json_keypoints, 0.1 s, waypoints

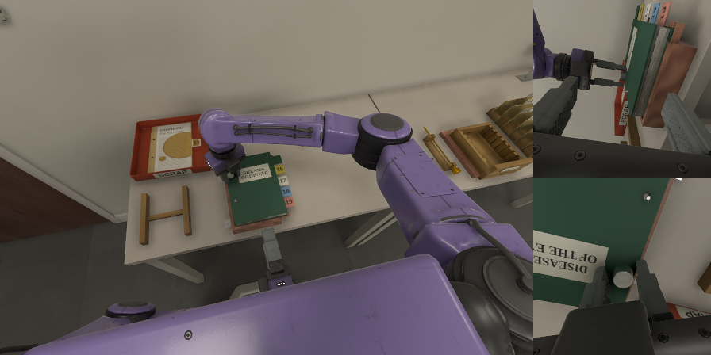R 483 17 78, 0 0 -100, -45 89 0, 32. L 261 -51 97, 100 2 -6, -6 0 -100, 94. Base. Head -12 60. Camera 115 -14 684, 48 -10 -87, -21 -98 0
{"right": {"points": [483.8, 16.4, 198.3, 495.2, -6.8, 78.3, 471.7, 40.0, 78.4]}, "left": {"points": [141.1, -54.0, 104.2, 257.4, -51.3, 40.0, 264.3, -51.2, 153.8]}, "base": [0.0, 0.0, 0.000], "head": [-0.213, 1.052]}

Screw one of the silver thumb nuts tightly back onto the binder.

{"right": {"points": [483.7, 16.7, 198.2, 505.0, 1.5, 78.2, 462.2, 31.7, 78.2]}, "left": {"points": [141.0, -54.3, 104.2, 257.4, -51.2, 40.3, 264.1, -51.5, 154.1]}, "head": [-0.213, 1.049]}
